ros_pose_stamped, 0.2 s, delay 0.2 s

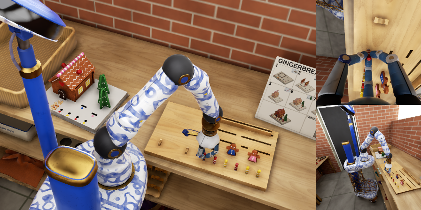R 351 -270 859, 0 0 -100, 94 -34 0, 6, tips 0 -10 146, 11 6 146, -9 6 146. Base. Camera -697 -444 2216, 65 24 -72, 38 -92 3
pose: {position: {x: 0.3510, y: -0.2697, z: 0.8592}, orientation: {x: -0.817, y: -0.576, z: -0.002, w: 0.001}}
gripper: {position: 0.0064}
thumb: {thumb_x: 0.0000, thumb_y: -0.0103, thumb_z: 0.1460}
index: {index_x: 0.0109, index_y: 0.0064, index_z: 0.1457}
middle: {middle_x: -0.0091, middle_y: 0.0056, middle_z: 0.1460}
base: {forward: 0.0000, left: 0.0000, turn_left: 0.000}

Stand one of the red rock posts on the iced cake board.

pose: {position: {x: 0.3512, y: -0.2675, z: 0.8813}, orientation: {x: -0.817, y: -0.576, z: -0.003, w: 0.001}}
gripper: {position: 0.0000}
thumb: {thumb_x: 0.0000, thumb_y: -0.0005, thumb_z: 0.1407}
index: {index_x: -0.0014, index_y: -0.0009, index_z: 0.1386}
middle: {middle_x: 0.0040, middle_y: -0.0021, middle_z: 0.1377}
base: {forward: 0.0000, left: -0.0001, turn_left: 0.000}
